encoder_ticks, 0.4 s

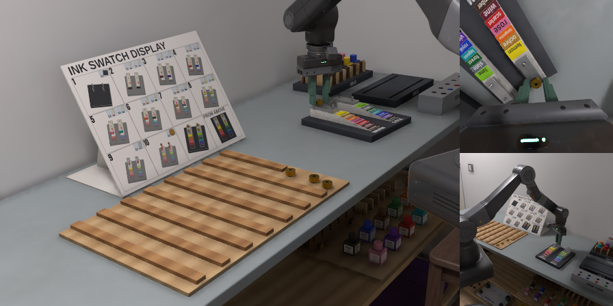R joints -2 62 63 0 55 -168, 686 -47 64, 0 0 -100, 18 98 0, 27. Torso joints 466. Base. Camera -626 911 566, 82 -43 -37, -48 -88 -4
2029,2750,2765,2047,2677,140,27,466,0,0,2048

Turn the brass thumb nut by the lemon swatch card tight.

2028,2750,2764,2047,2677,141,0,466,0,0,2048
